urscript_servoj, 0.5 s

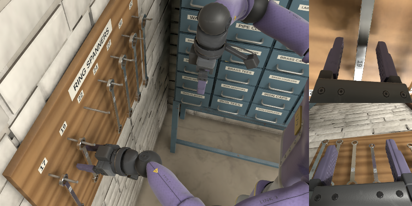R joints 100 27 -70 99 -77 112 -104, 322 -60 1453, 0 0 -100, 0 100 0, 68. L joints 73 35 -94 75 -2 -40 95, 571 159 1307, 95 0 -31, 0 100 0, 46. Torso joints 714. Camera 290 462 2033, 18 -57 -80, -96 -28 -1
servoj([1.7464, 0.4773, -1.2276, 1.7265, -1.3414, 1.9562, -1.8189]) # right
rq_move(0) # right
servoj([1.2790, 0.6153, -1.6446, 1.3111, -0.0363, -0.6982, 1.6549]) # left
rq_move(83) # left
set_torso([0.714])

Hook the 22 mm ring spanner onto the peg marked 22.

servoj([1.7437, 0.4789, -1.2287, 1.7299, -1.3434, 1.9539, -1.8186]) # right
servoj([1.2429, 0.7444, -1.6636, 1.6850, -0.0979, -0.9487, 1.6926]) # left
set_torso([0.715])
